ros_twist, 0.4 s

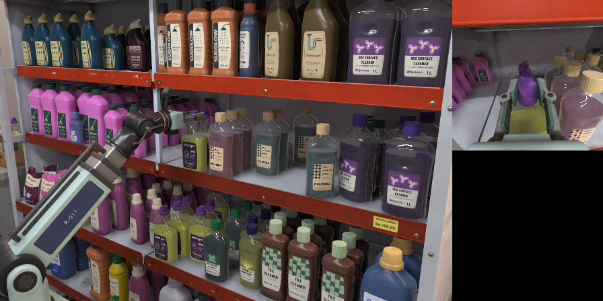R 641 -128 1292, 99 -12 0, -12 -99 0, 33. Base. Camera -413 -1030 1530, 78 57 -25, 59 -81 0

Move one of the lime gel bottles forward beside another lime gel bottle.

twist: {linear: {x: 0.001, y: 0.000, z: -0.003}, angular: {x: 0.00, y: 0.00, z: 0.00}}
gripper: {position: 0.057}
cmd_vel: {linear: {x: 0.000, y: 0.000}, angular: {z: 0.000}}
